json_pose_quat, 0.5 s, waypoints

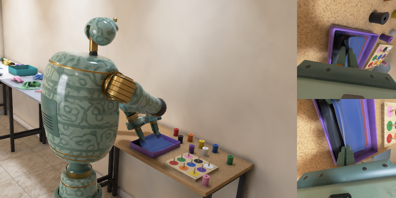R 409 24 37, 28 -42 -86, 13 -88 46, 2. L 534 44 36, 7 -47 -88, 13 -87 48, 8. Base. Camera -638 -1243 754, 62 73 -28, 78 -63 8
{"right": {"position": [0.409, 0.024, 0.037], "rotation": [0.229, 0.961, 0.095, 0.122], "gripper": 0.002}, "left": {"position": [0.534, 0.044, 0.036], "rotation": [0.245, 0.967, 0.072, 0.019], "gripper": 0.008}, "base": [0.000, 0.000, 0.000]}

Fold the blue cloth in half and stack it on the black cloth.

{"right": {"position": [0.408, 0.029, 0.030], "rotation": [0.234, 0.960, 0.095, 0.122], "gripper": 0.003}, "left": {"position": [0.533, 0.050, 0.030], "rotation": [0.249, 0.966, 0.072, 0.019], "gripper": 0.005}}
